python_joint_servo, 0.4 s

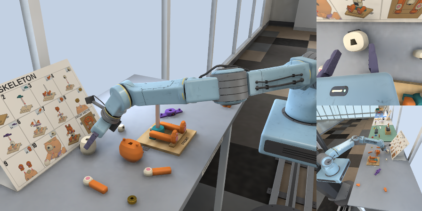R joints -63 84 -70 61 71 48 154, 699 429 57, 56 13 -82, 23 -97 0, 72. Torso joints 546. Camera 103 1110 599, 41 -80 -44, -89 -46 0
arm.servo_j([-1.093, 1.472, -1.230, 1.069, 1.234, 0.845, 2.683])
arm.gripper.move(0.072)
torso.move(0.546)

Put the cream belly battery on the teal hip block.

arm.servo_j([-1.011, 1.557, -1.246, 0.883, 1.205, 0.845, 2.794])
